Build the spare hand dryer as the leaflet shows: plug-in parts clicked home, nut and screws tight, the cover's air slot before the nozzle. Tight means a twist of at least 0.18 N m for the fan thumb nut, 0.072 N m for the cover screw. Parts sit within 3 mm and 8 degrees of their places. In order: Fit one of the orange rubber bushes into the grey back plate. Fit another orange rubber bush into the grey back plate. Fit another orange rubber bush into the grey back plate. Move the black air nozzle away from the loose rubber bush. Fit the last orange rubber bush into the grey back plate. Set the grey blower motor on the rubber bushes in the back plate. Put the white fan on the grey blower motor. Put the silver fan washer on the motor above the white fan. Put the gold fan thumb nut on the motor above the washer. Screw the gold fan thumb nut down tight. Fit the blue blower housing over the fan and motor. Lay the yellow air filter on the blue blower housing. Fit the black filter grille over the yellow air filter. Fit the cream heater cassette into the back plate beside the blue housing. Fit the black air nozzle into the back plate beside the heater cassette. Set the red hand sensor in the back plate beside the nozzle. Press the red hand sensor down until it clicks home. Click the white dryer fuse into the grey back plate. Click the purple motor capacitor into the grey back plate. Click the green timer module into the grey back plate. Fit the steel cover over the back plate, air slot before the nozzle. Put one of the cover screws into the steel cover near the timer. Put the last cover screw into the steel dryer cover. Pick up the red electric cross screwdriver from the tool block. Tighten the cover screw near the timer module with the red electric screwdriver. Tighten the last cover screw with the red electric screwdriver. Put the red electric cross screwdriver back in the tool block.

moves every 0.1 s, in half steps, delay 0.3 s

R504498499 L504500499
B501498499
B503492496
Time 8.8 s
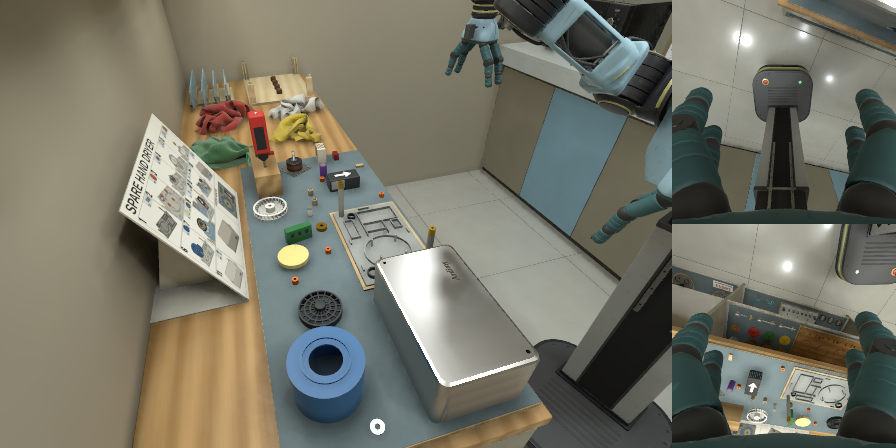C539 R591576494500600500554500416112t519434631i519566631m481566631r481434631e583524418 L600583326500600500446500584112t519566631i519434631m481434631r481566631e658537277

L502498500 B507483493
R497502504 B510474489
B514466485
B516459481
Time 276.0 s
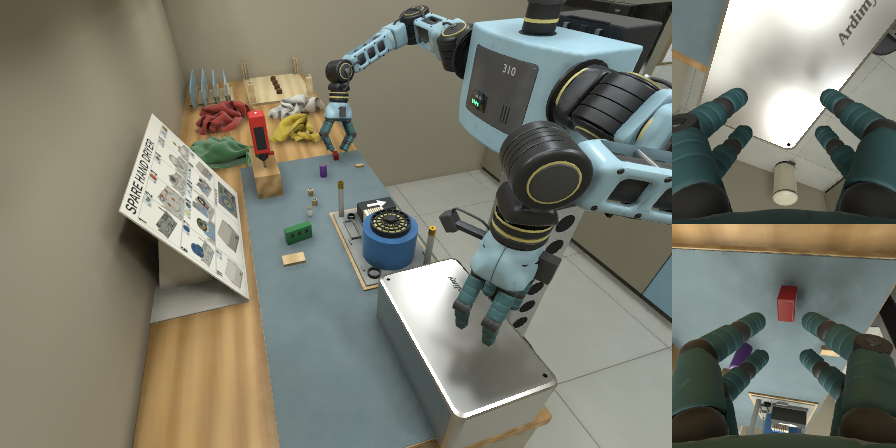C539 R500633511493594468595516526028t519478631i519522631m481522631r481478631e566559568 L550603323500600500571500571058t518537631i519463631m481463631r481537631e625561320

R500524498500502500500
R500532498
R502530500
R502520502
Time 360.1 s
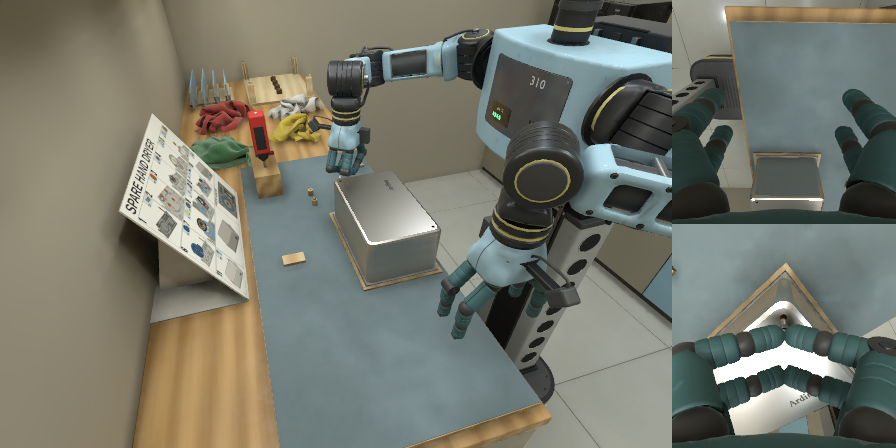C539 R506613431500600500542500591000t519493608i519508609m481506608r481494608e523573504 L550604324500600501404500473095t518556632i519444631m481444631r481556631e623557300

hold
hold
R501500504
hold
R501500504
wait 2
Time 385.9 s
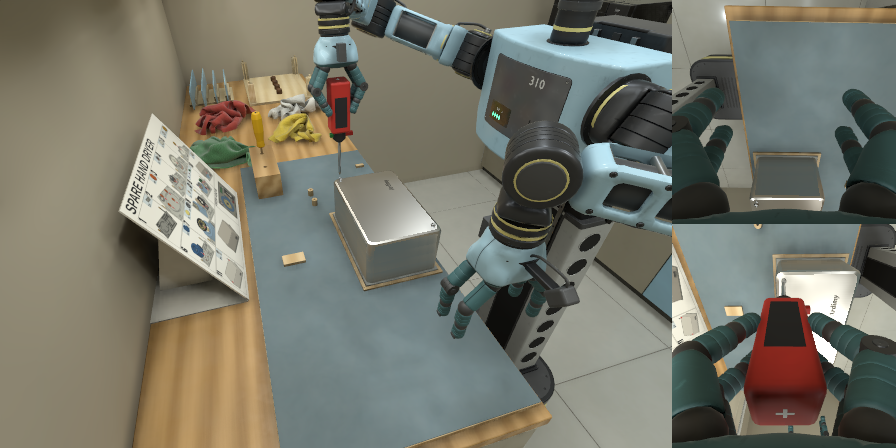C539 R502573433503599489597500526035t519475630i519526630m481526630r481474630e526541507 L550604325500600501404500473095t518556632i519444631m481444631r481556631e623557300

hold
R502498502
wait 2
R502502500
R502504500498500500500
R502506500
R502506502
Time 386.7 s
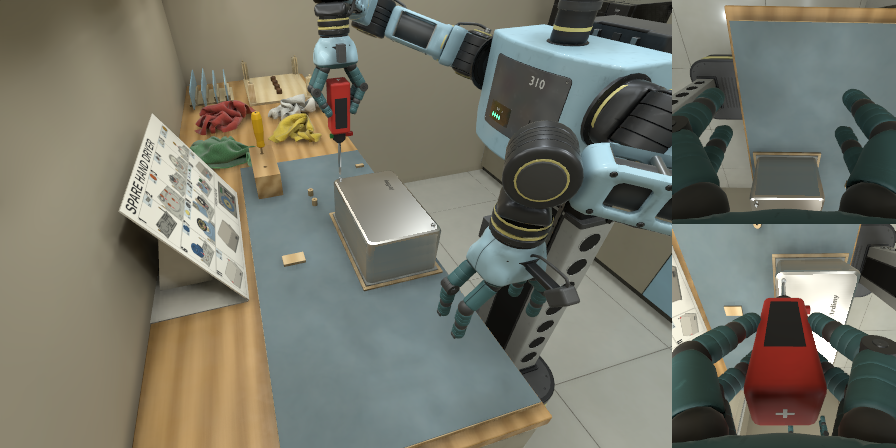C539 R502573433503599489597500526035t519475630i519526630m481526630r481474630e526542508 L550604325500600501404500473095t518556632i519444631m481444631r481556631e623557300

R502508502
R504508503
R504510501
R504510501
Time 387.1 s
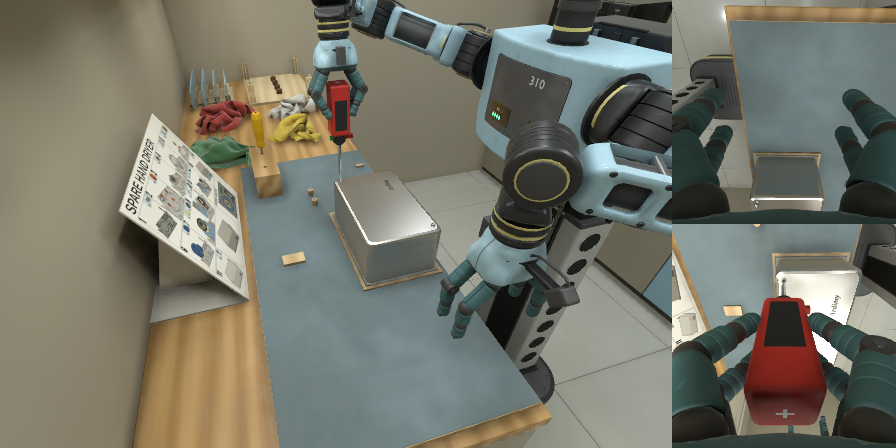C539 R502574433504599488597500526035t519475630i519526630m481526630r481474630e526542508 L550604325500600501404500473095t518556632i519444631m481444631r481556631e623557300

R502510500
hold
Rt499520494i501467486m501467486r501533486
hold
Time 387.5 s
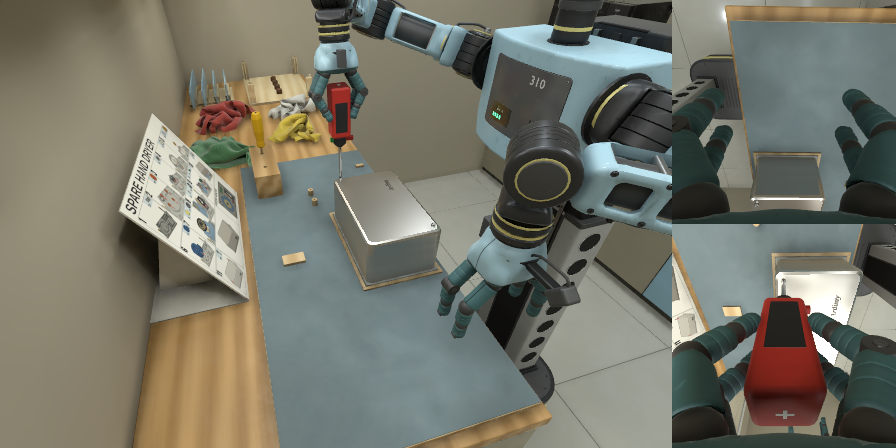C539 R502575433503599488597500526035t519475630i519526630m481526630r481474630e526543508 L550604325500600501404500473095t518556632i519444631m481444631r481556631e623557300

hold
hold
R502510502
R502512502
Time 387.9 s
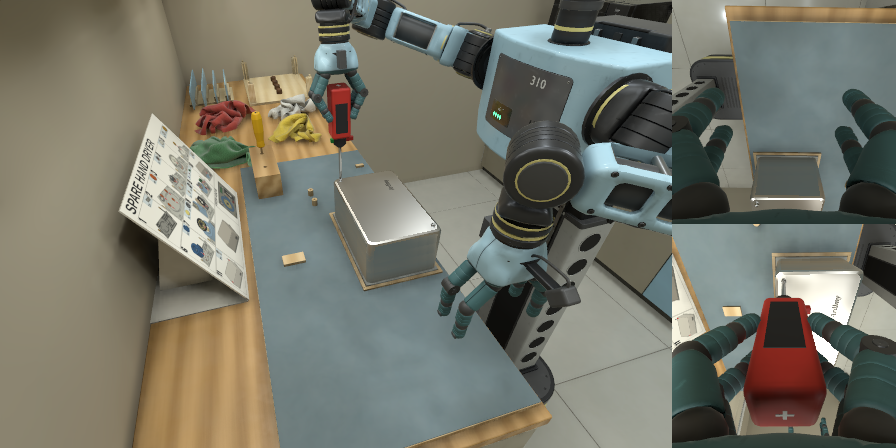C539 R502576433503599488597500526035t518475630i519526630m481526630r481474630e526543508 L550604325500600501404500473095t518556632i519444631m481444631r481556631e623557300

hold
R500512502
R500512502
hold
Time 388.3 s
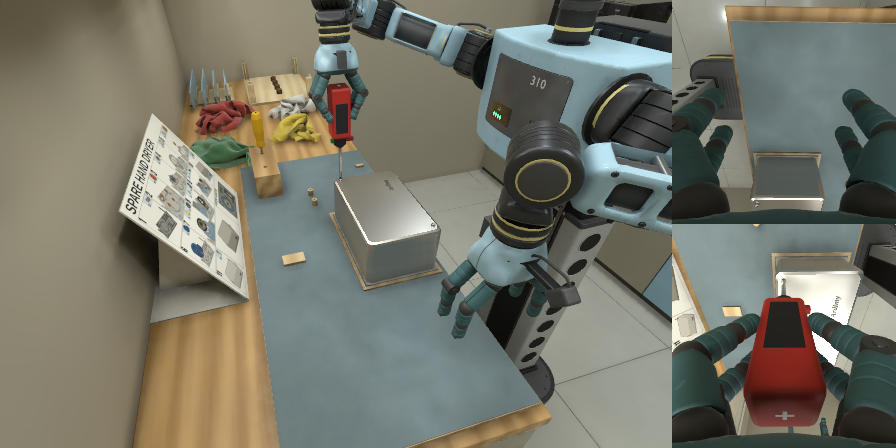C539 R502576433503599488597500526035t518475630i519526630m481526630r481474630e526543508 L551604325500600501404500473095t518556632i519444631m481444631r481556631e623557300

hold
R502512502
hold
R502512502
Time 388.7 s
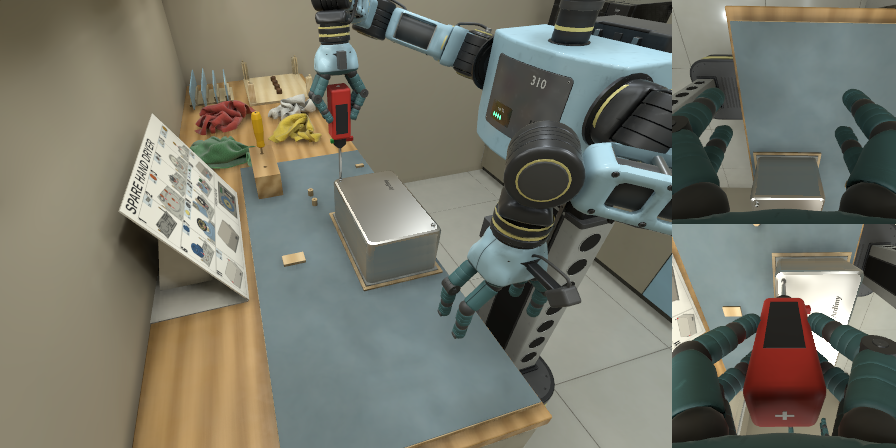C539 R502576433503599488597500526035t518475630i519526630m481526630r481474630e526543508 L550604325500600501404500473095t518556632i519444631m481444631r481556631e622557300

R500512502
hold
R500512502
hold
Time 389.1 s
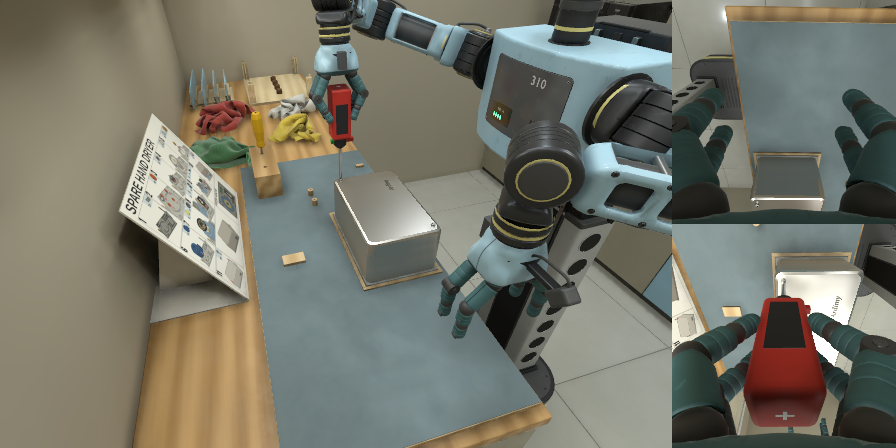C539 R502576433503599488597500526035t518475630i519526630m481526630r481474630e526543508 L550604325500600501404500473095t518556632i519444631m481444631r481556631e622557300

hold
R502512502
hold
R502512502
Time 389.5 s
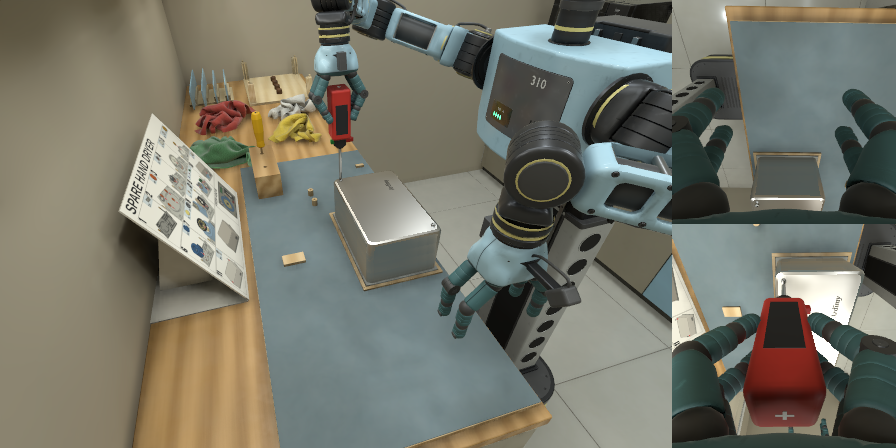C539 R502576433503599488597500526035t518475630i519526630m481526630r481474630e526543508 L550604325500600501404500473095t518556632i519444631m481444631r481556631e622557300

R500512502
R500512502
hold
hold
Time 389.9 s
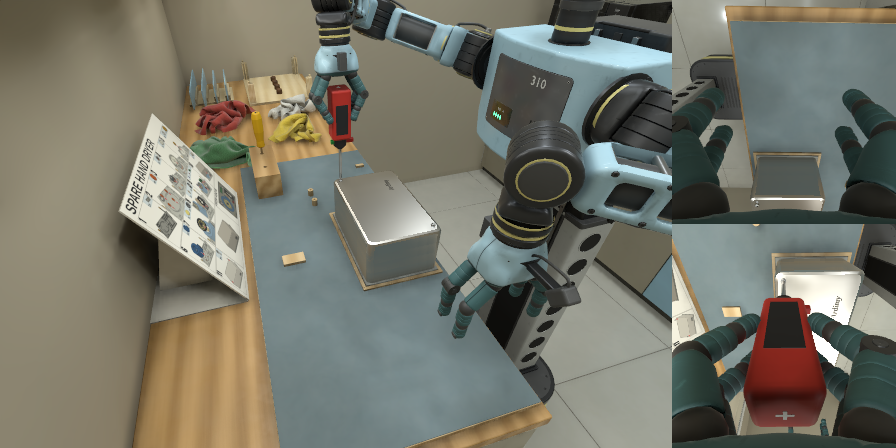C539 R502576433503599488597500526035t518475630i519526630m481526630r481474630e526543508 L550604325500600501404500473095t518556632i519444631m481444631r481556631e622557300

R502512502500500500500
Ri501469487m501467485r501532486
hold
hold
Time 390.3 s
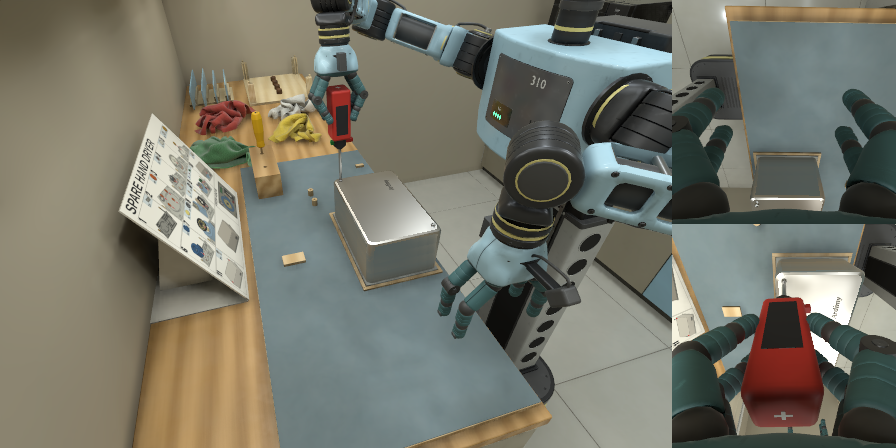C539 R502577433503599488596500527035t518473630i519525630m481526630r481475630e526543508 L550604325500600501404500473095t518556632i519444631m481444631r481556631e622557300

Rt501523493i501470487m501466485
Rr501533485
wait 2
R500506502
R500500502
R500498502500500498500
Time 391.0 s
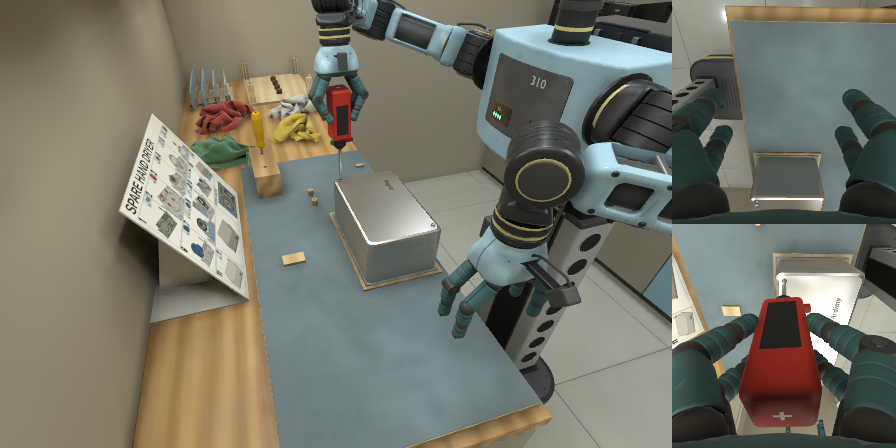C539 R502577433503599488596501528035t518473630i519524630m481526630r481475630e526543508 L550604325500600501404500473095t518556632i519444631m481444631r481556631e623557300

R502498502500496500500
R502496502500492500500
R502496502500490500500
R502494502500490500500r500532486
R502494502498490500500
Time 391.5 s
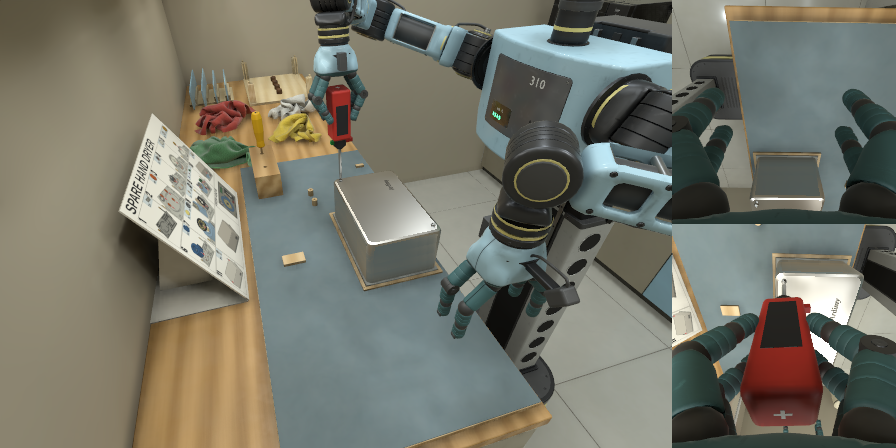C539 R502576433504599488595500530035t518473630i519525630m481526630r481475630e526543508 L550604325500600501404500473095t518556632i519444631m481444631r481556631e623557300

Rt500521493i500469487m500468486
R504494501
Rt500520494i500470488m500469487r500531487
hold
